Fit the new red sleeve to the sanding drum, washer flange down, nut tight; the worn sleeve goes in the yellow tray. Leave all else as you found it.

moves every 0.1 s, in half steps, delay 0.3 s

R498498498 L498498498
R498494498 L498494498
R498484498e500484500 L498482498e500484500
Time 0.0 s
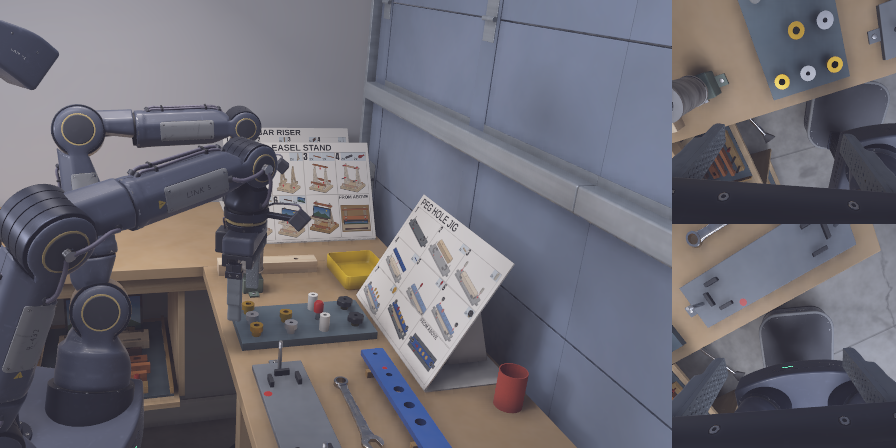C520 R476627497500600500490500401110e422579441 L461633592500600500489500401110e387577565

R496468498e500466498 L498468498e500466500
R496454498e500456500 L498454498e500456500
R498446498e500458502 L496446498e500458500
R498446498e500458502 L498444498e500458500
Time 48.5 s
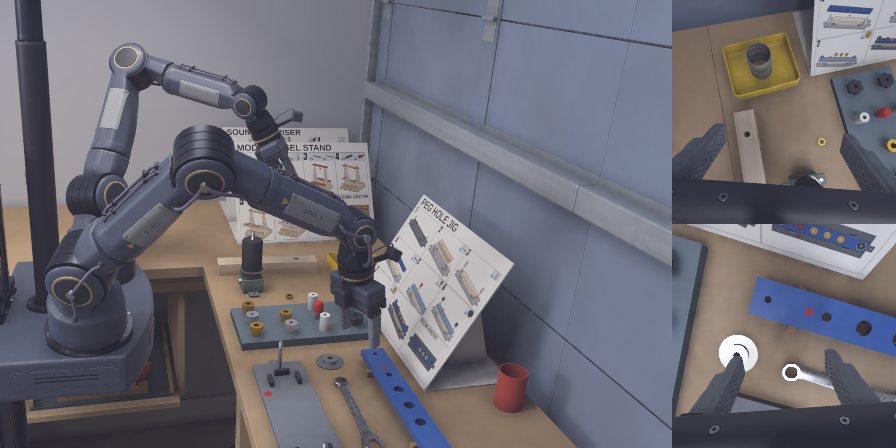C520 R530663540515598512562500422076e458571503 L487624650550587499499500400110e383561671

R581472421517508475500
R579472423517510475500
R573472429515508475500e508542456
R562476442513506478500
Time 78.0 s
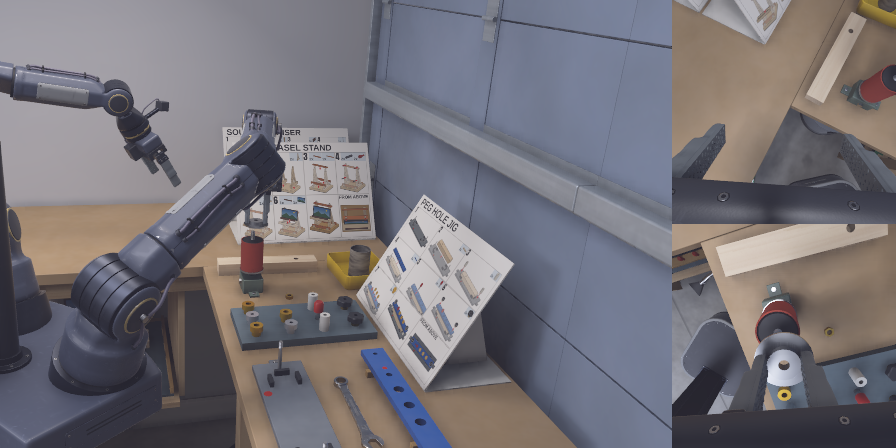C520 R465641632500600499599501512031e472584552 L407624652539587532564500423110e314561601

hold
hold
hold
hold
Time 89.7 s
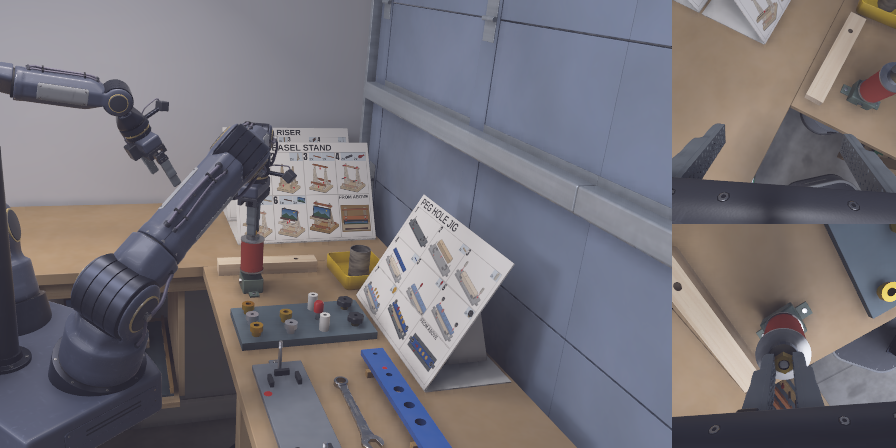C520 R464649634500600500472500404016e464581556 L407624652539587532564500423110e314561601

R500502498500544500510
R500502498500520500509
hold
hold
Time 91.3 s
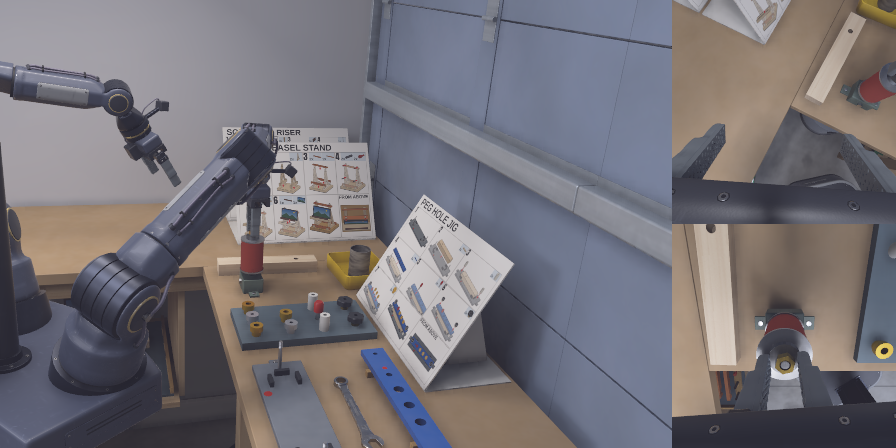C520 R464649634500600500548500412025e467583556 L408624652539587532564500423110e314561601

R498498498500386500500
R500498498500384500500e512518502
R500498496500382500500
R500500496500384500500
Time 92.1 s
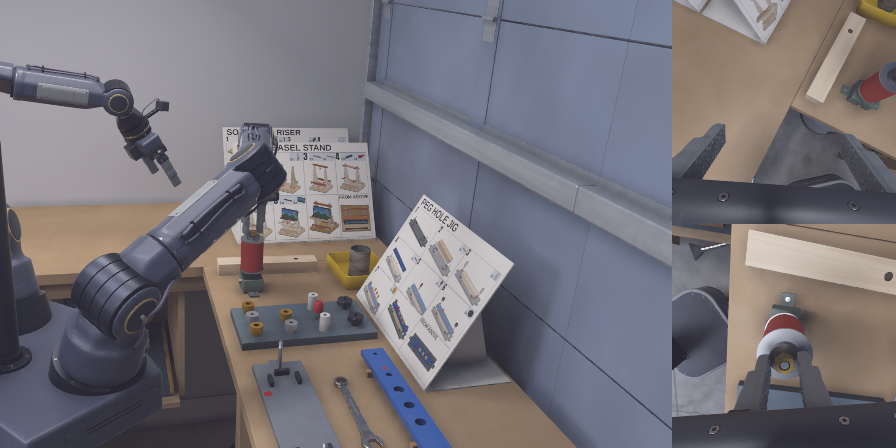C520 R464649634500600500580500560025e472589556 L408624652539587532564500423110e314561601

R500500498502382500500e510518502
R500498496500384500500
R500498496500384500500
R498498498500384500500e508516504
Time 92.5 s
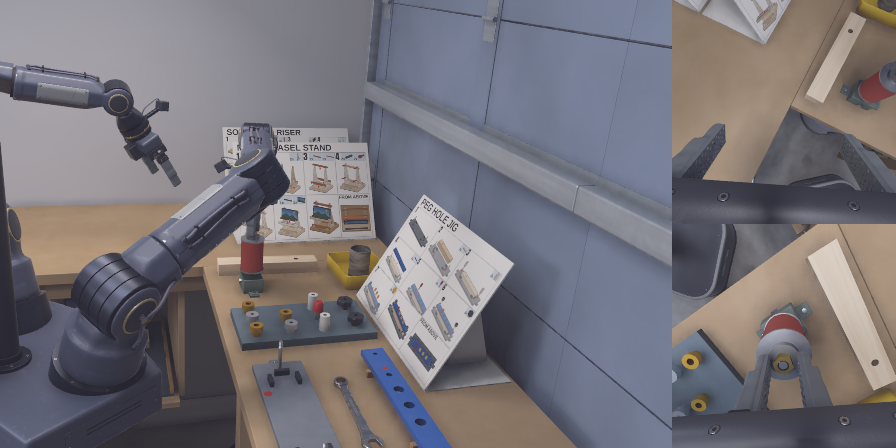C520 R464649634500600500507500600025e474592556 L408624652539587532564500423110e314561601

R500500498500390500500
R500498498500420500500
R500498498502454500475
R500498496502480500500
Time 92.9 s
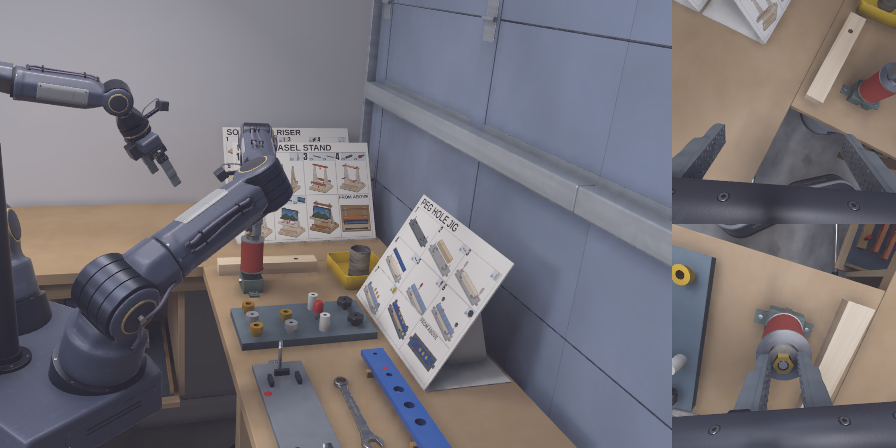C520 R464649634500600500430500571025e476595557 L407624652539587532564500423110e314561601

hold
R500498498
hold
hold
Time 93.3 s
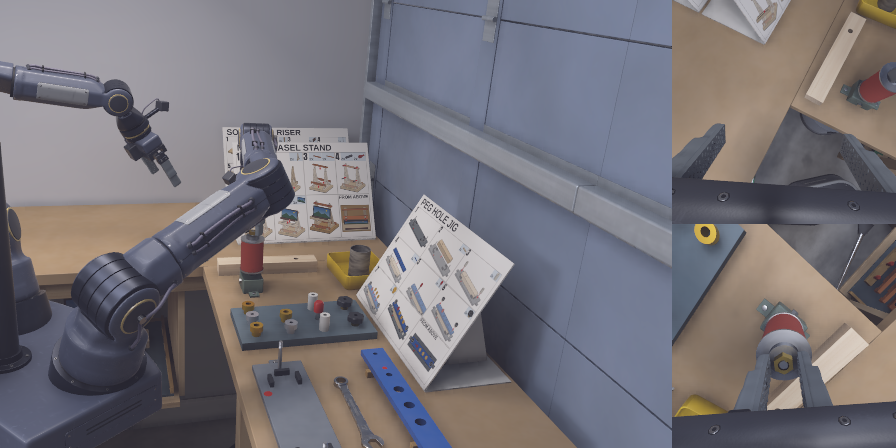C520 R464649634500600500412500547025e477596556 L408624652539587532564500423110e314561601

hold
hold
R498498498500548500500
R498498498500596500500e494496502
R498498498500614500500
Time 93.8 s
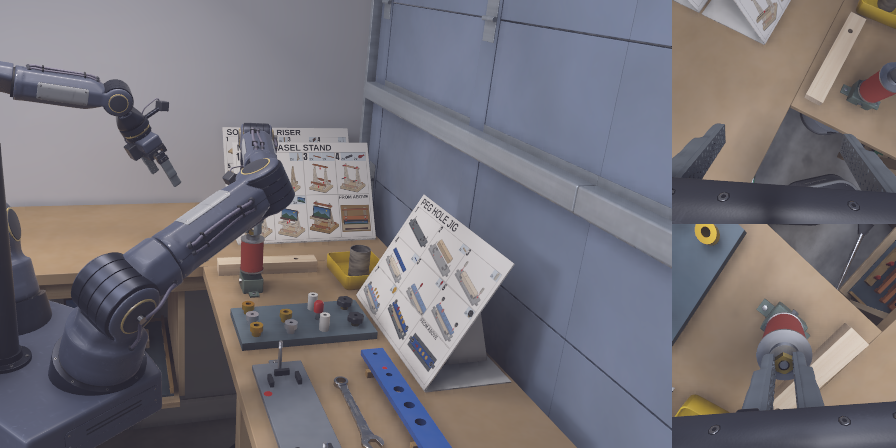C520 R464649634500600500412500547016e477596556 L408624652539587532564500423110e314561601

R498498498500618500500
R500498498500614500500
R500498498500614500500e492492502
R500498498500618500500
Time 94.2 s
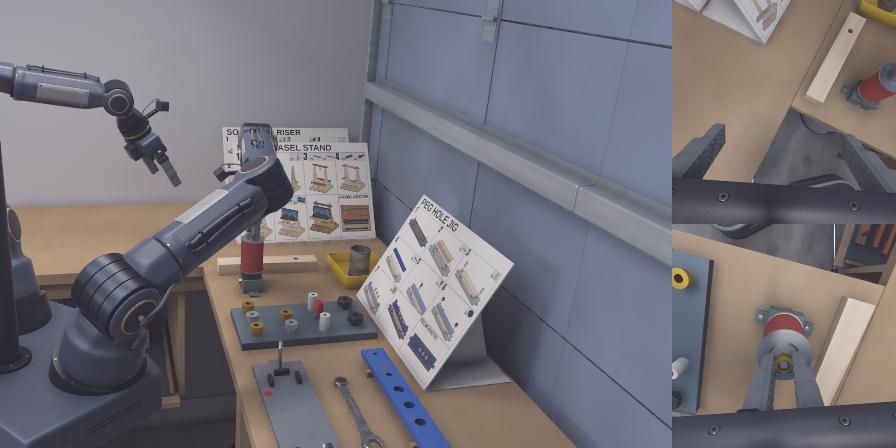C520 R464649634500600500450500586016e476594556 L408624652539587532564500423110e314561601

R498498498500618500500
R498498498500614500500e492492500
R498498498500618500500
R498498498500616500500
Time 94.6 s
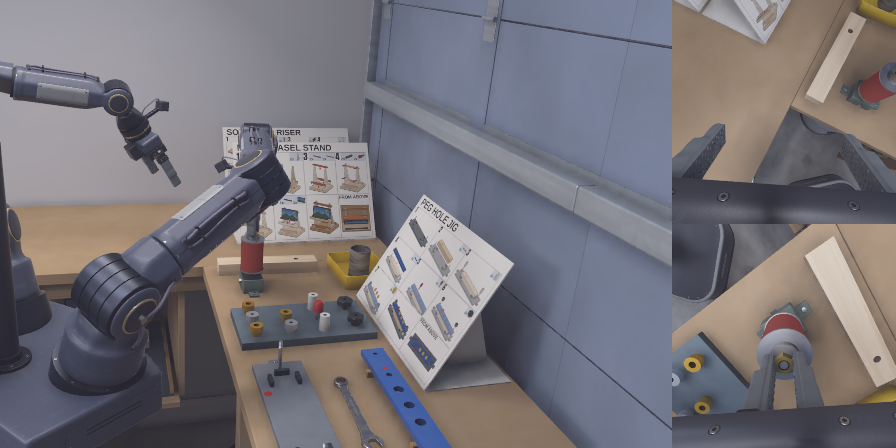C520 R464649634500600500532500595016e474591556 L408624652539587532564500423110e314561601

R498498498502616500500
R498498498502616500500
R498498498500618500500e490492502
R498498498500618500500
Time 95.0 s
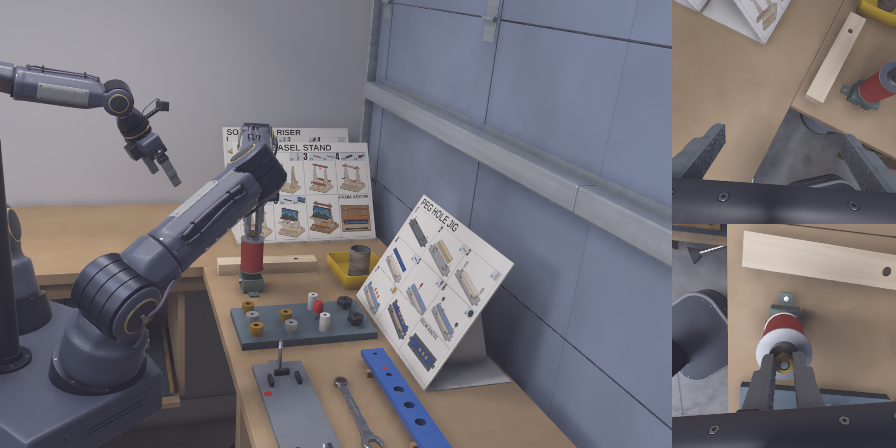C520 R464649634500600500592500538016e472588556 L408624652539587532564500423110e314561601

R498498498500616500500
R498498498500614500500
R498498498500616500500e488492502
R498498498500616500500
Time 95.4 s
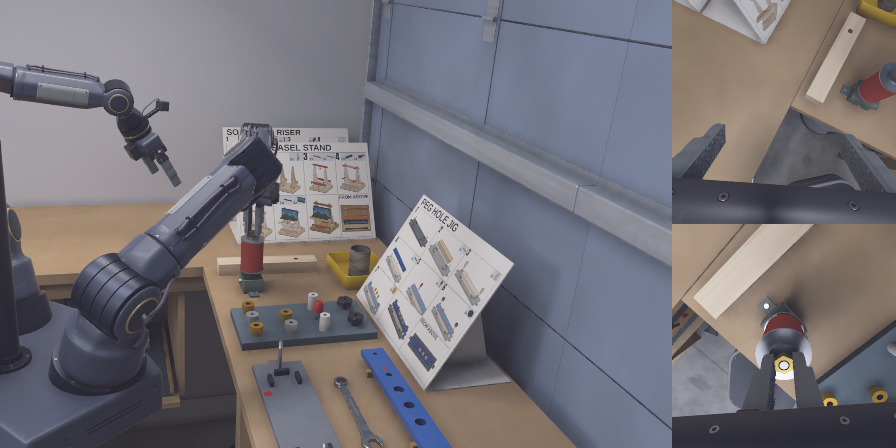C520 R464649634500600500589500455016e470585556 L408624652539587532564500423110e314561601

R498498498502616500500
R498498498502616500500
R498498498500616500500
R498498498500618500500e486494505
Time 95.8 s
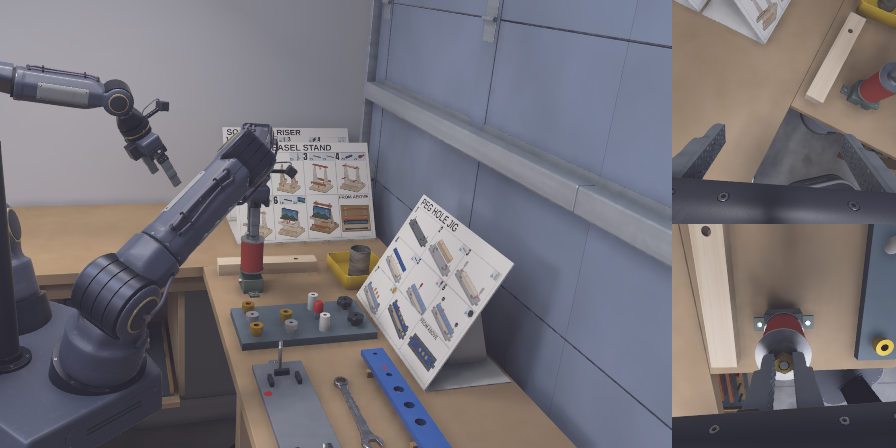C520 R464649634500600500524500403016e467583556 L408624652539587532564500423110e314561601

R498498498500612500500
R498498498500582500500
R498498498500546500510
R498498498500520500509
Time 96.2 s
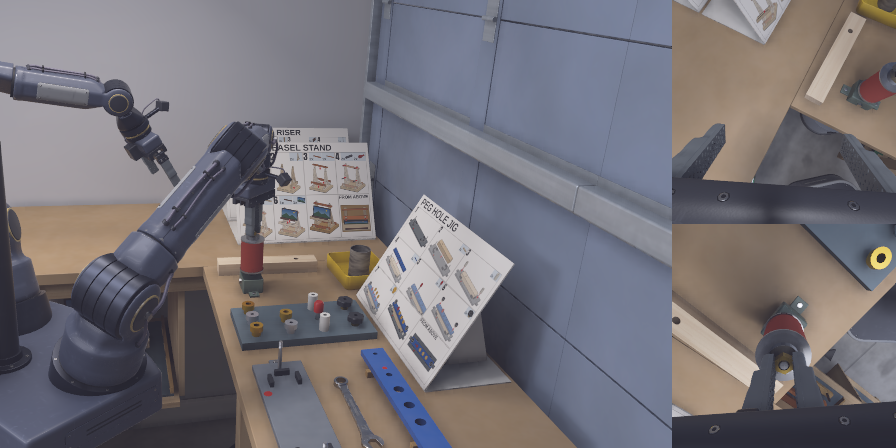C520 R464650634500600500444500417016e463580556 L408624652539587532564500423110e314561601

hold
hold
hold
hold
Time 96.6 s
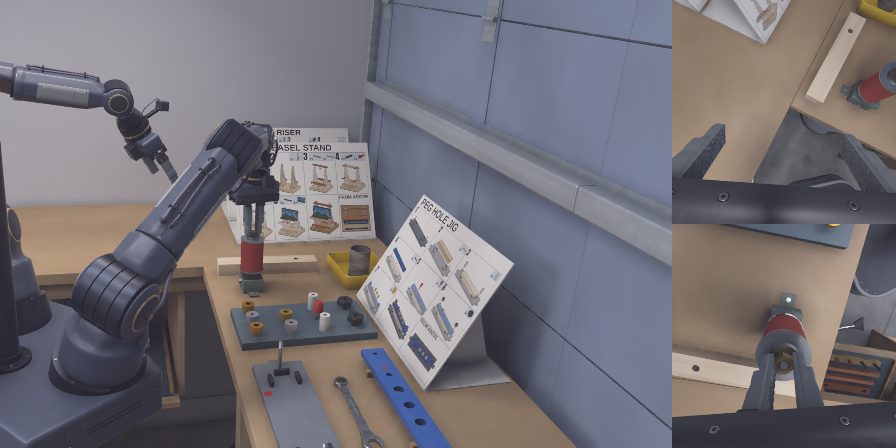C520 R464650634500600500415500447016e461579556 L408624652539587532564500423110e314561601

R502500496502492500500
R502500498502452500500
R502498498500410500500
R500498498500386500500e520518501
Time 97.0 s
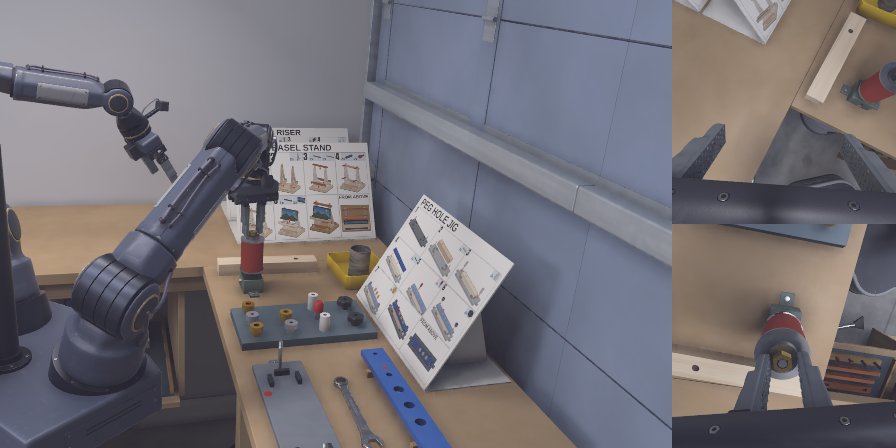C520 R463649634500600500415500447025e461579556 L407624652539587532564500423110e314561601

R500498498500386500500
R500500496500384500500
R500498496500384500500
R500498496500386500500e518518501
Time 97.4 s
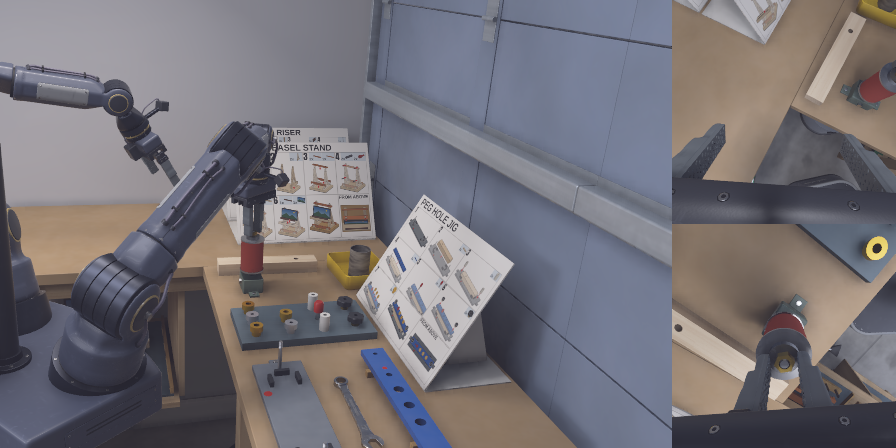C520 R464649634500600500456500410025e464580556 L407624652539587532564500423110e314561601

R500498498500382500500
R500500498500384500500
R500500498500384500500
R500500496500382500500e514518501
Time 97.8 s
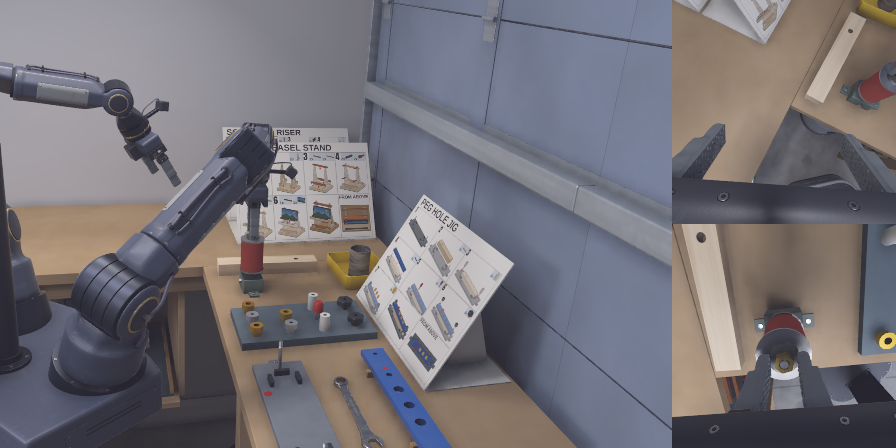C520 R464649634500600500538500408025e467583556 L407624652539587532564500423110e314561601

R500498496500384500500
R500498498500386500500
R500498498500386500500e512518504
R500500496500384500500
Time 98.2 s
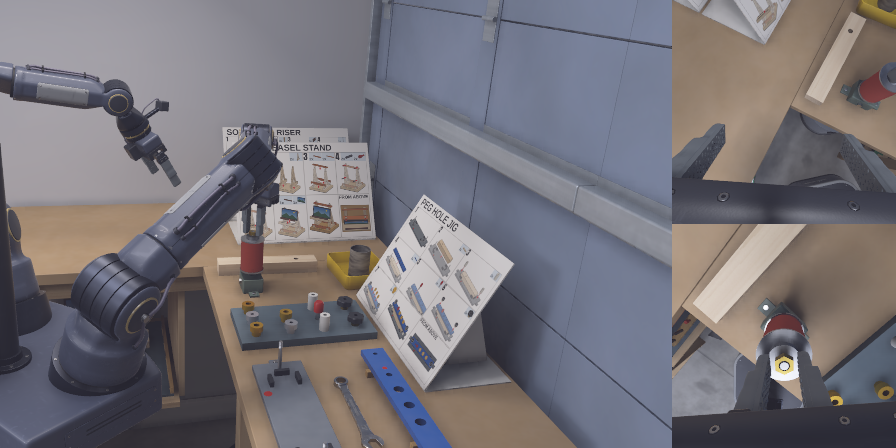C520 R464650634500600500595500469025e470586556 L407624652539587532564500423110e314561601

R500500498500384500500
R500498498502384500500
R498498498502382500500e512518502
R500498496500384500500
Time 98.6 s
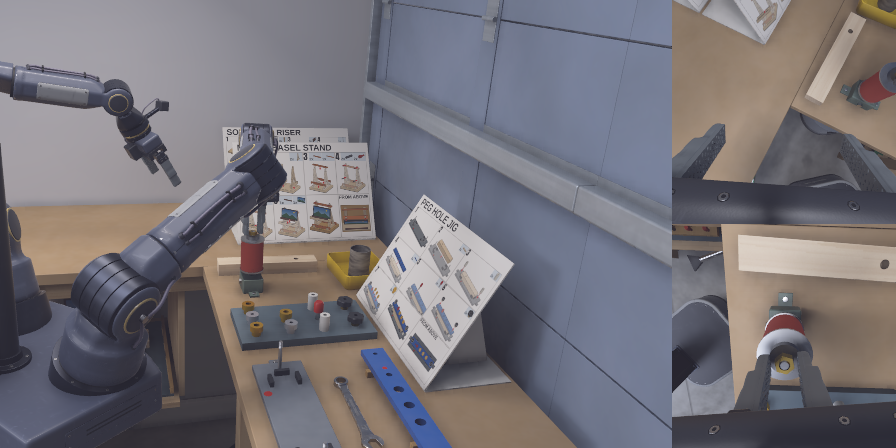C520 R464650634500600500586500551025e473589556 L408624652539587532564500423110e314561601

R500500498500384498500
R500498498500382500500
R500498496500384500500e508518504
R500498498500384500500
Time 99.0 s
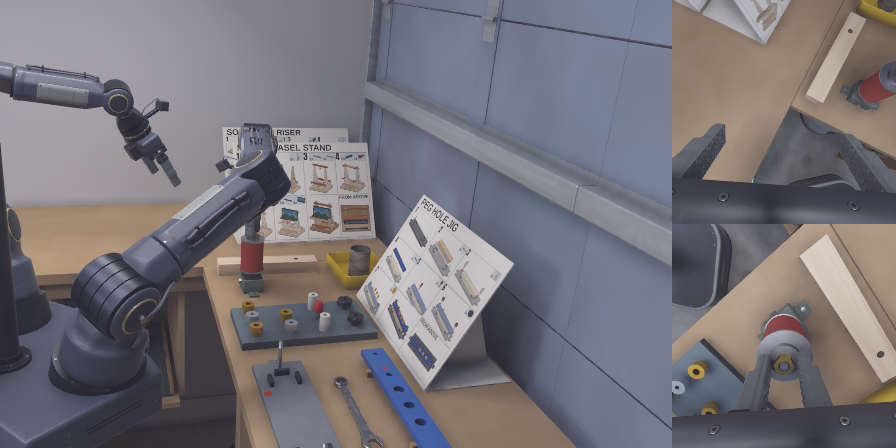C520 R464650634500600500518500598025e475592556 L408624652539587532564500423110e314561601

R500500498500392500500
R500498498500420500500
R500498496502454500475
R500498496502480500500
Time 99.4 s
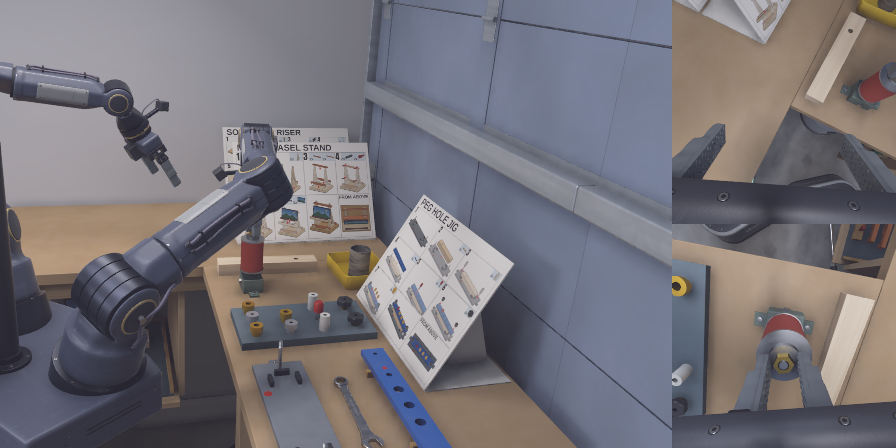C520 R464650634500600500438500578025e476595557 L408624652539587532564500423110e314561601

R500498498
hold
hold
hold
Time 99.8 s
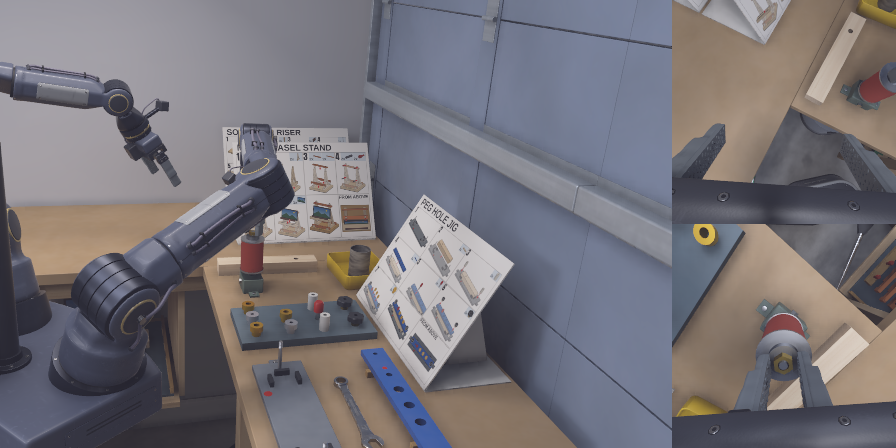C520 R464650634500600500412500547025e477596556 L408624652539587532564500423110e314561601

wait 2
R498500498500548500500e498504504
R498500498500596500500
R498500498500616500500
R498500498500616500500
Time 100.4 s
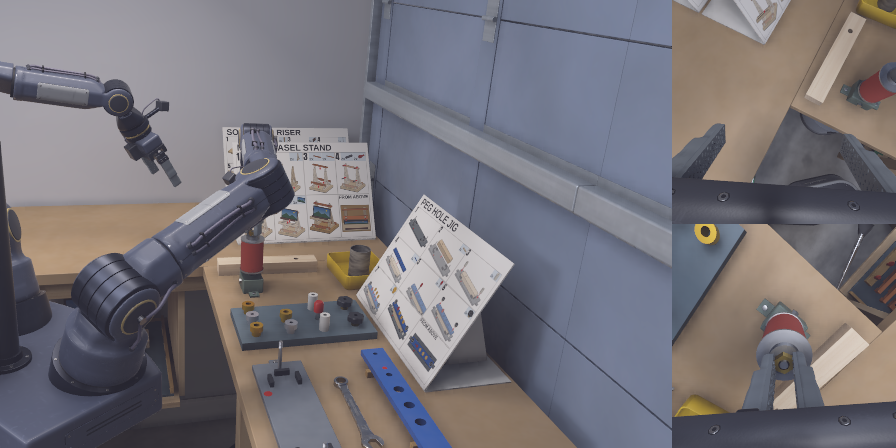C520 R464649634500600500412500547016e477596556 L408624652539587532564500423110e314561601

R498500498500618500500e494492500
R498500498500618500500
R498500498500616500500
R498500498500616500500
